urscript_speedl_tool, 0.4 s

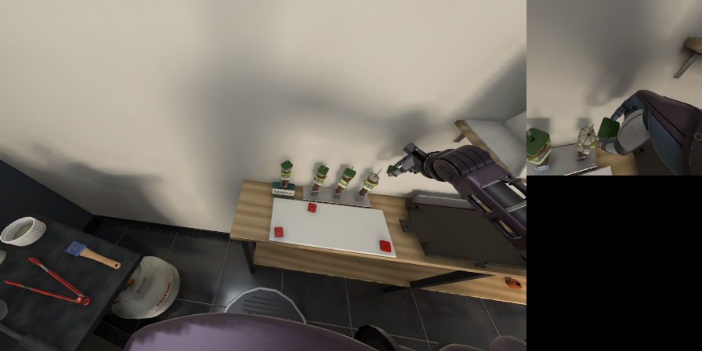R 411 427 359, -24 94 25, 68 -2 73, 20, tips 13 15 105, 13 60 105, 6 37 56, -8 35 50, -18 34 46. Base. Head 8 52. Camera 650, 0 79 62, 100 0 0

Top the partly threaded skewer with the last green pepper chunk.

speedl(in_tool([0.038, 0.004, 0.019, 0.00, 0.00, 0.00]), a=5)
rq_move(239)
set_thumb([0.000, 0.000, 0.000])
set_index([0.000, 0.000, 0.000])
set_middle([0.000, 0.000, 0.000])
set_ring([0.000, 0.000, 0.000])
set_little([0.000, 0.000, 0.000])
set_base([0.000, 0.000, 0.000])
set_head([0.00, 0.00])
